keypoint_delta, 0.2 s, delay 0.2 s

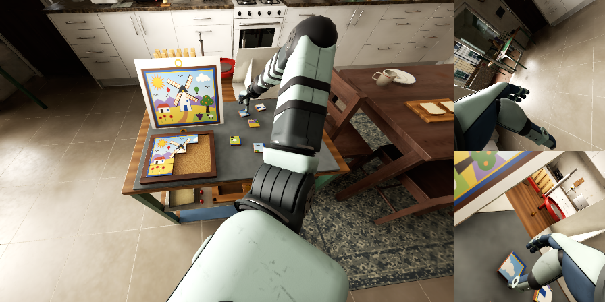R 88 514 641, -1 100 -2, -36 1 93, 62, tips 13 2 105, 20 76 105, 5 76 105, -9 34 55. L -547 315 -137, 0 100 0, 88 0 -47, 81, tips 13 10 103, 18 -89 104, 3 -89 105, -11 -90 102. Base. Head -53 55. Camera 576, 0 82 57, 100 0 0

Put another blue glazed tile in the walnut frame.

R506536499491501514504499488t500509500i500491500m500491500r500500500 L500500500500500501500500501 B500500500 E501500
